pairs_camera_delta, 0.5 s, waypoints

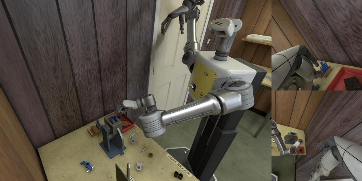R 232 -360 892, -3 85 53, -99 3 -10, 104, tips 9 -10 133, 25 112 135, 7 113 135, -11 113 131. L -118 154 1020, -59 70 40, 79 41 45, 7, tips 16 -34 135, 17 -67 136, 7 -47 77, -11 -44 69. Base. Camera 817, 3 -85 -53

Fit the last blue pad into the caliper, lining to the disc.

R: position x=-1 y=+0 z=+0 | L: position x=-113 y=+11 z=-24 rotation rx=+9.8 ry=-6.2 rz=-35.2 grip=-1 thumb thumb_x=+0 thumb_y=-1 thumb_z=+0 index index_x=+0 index_y=+0 index_z=+0 middle middle_x=-1 middle_y=-1 middle_z=+4 ring ring_x=+0 ring_y=+0 ring_z=+2 | base forward=+0 left=+0 turn_left=+0.0
